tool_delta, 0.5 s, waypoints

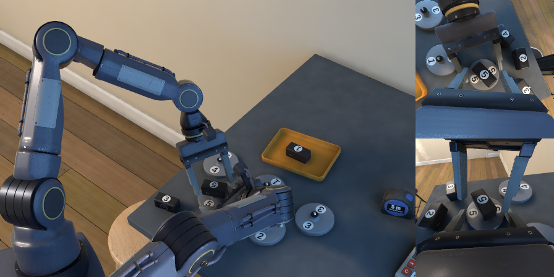R -111 1276 1081, -62 52 59, 69 0 72, 89. L -119 1235 1089, 19 87 -46, -93 0 -38, 74. Camera 2162, -8 70 71, 99 11 0

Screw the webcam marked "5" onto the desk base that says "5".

R500500500498500500484 L502500498547500419500
